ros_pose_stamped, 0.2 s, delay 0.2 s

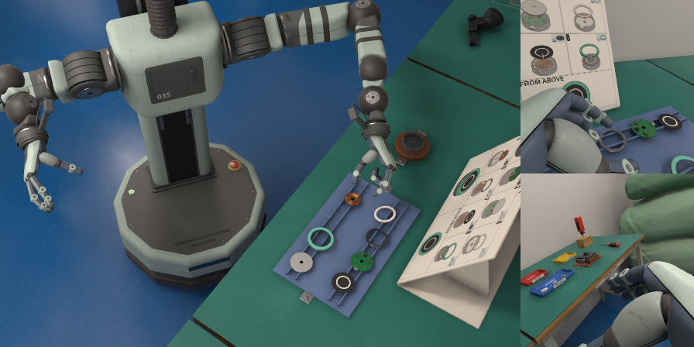R 437 -302 999, 63 63 -45, 72 -69 5, 81, tips 13 -10 103, 18 89 104, 3 90 105, -11 90 102. L 560 336 890, 43 -69 -59, -85 -53 -1, 27, tips 13 -12 104, 13 -66 105, 5 -37 62, -9 -34 55. Base. Camera 1316 -151 2089, -58 18 -80, 31 95 -1
right_pose: {position: {x: 0.4367, y: -0.3023, z: 0.9994}, orientation: {x: -0.778, y: -0.345, z: -0.491, w: 0.187}}
right_gripper: {position: 0.0806}
right_thumb: {thumb_x: 0.0125, thumb_y: -0.0103, thumb_z: 0.1033}
right_index: {index_x: 0.0178, index_y: 0.0890, index_z: 0.1043}
right_middle: {middle_x: 0.0033, middle_y: 0.0896, middle_z: 0.1053}
right_ring: {ring_x: -0.0106, ring_y: 0.0899, ring_z: 0.1022}
left_pose: {position: {x: 0.5598, y: 0.3359, z: 0.8901}, orientation: {x: 0.778, y: -0.433, z: 0.400, w: 0.218}}
left_gripper: {position: 0.0271}
left_thumb: {thumb_x: 0.0128, thumb_y: -0.0116, thumb_z: 0.1044}
left_index: {index_x: 0.0130, index_y: -0.0660, index_z: 0.1050}
left_middle: {middle_x: 0.0049, middle_y: -0.0367, middle_z: 0.0621}
left_ring: {ring_x: -0.0086, ring_y: -0.0335, ring_z: 0.0549}
base: {forward: 0.0000, left: 0.0000, turn_left: 0.000}

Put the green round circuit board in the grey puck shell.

right_pose: {position: {x: 0.4363, y: -0.3020, z: 0.9996}, orientation: {x: -0.778, y: -0.345, z: -0.491, w: 0.187}}
left_pose: {position: {x: 0.5702, y: 0.3411, z: 0.8793}, orientation: {x: 0.783, y: -0.425, z: 0.398, w: 0.217}}
left_gripper: {position: 0.0275}
left_thumb: {thumb_x: 0.0128, thumb_y: -0.0115, thumb_z: 0.1044}
left_index: {index_x: 0.0130, index_y: -0.0663, index_z: 0.1050}
left_middle: {middle_x: 0.0049, middle_y: -0.0367, middle_z: 0.0620}
left_ring: {ring_x: -0.0086, ring_y: -0.0335, ring_z: 0.0560}
base: {forward: 0.0000, left: 0.0001, turn_left: 0.000}
